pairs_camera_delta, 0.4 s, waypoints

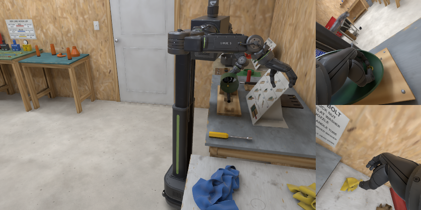R 500 -83 933, 21 92 34, 87 -2 -49, 45, tips 12 11 105, 18 67 105, 3 68 105, -11 68 102, -23 70 92. L 551 -171 1827, 3 90 43, 100 -3 -2, 3, tips 15 -28 90, 17 -49 91, 5 -37 55, -8 -34 49, -18 -33 44. Base. Camera 1595, -3 -90 -43

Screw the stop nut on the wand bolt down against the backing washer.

R: position x=-2 y=+0 z=-1 rotation rx=+0.0 ry=+0.0 rz=-0.1 grip=-1 thumb thumb_x=+0 thumb_y=+0 thumb_z=+0 middle middle_x=+0 middle_y=+0 middle_z=+0 ring ring_x=+0 ring_y=+0 ring_z=+0 | L: position x=-1 y=-1 z=+1 rotation rx=+0.3 ry=+6.4 rz=+3.4 grip=-2 thumb thumb_x=+0 thumb_y=-3 thumb_z=-1 index index_x=+0 index_y=+3 index_z=-1 middle middle_x=+0 middle_y=+0 middle_z=+0 ring ring_x=+0 ring_y=-1 ring_z=-1 little little_x=+0 little_y=+0 little_z=-1
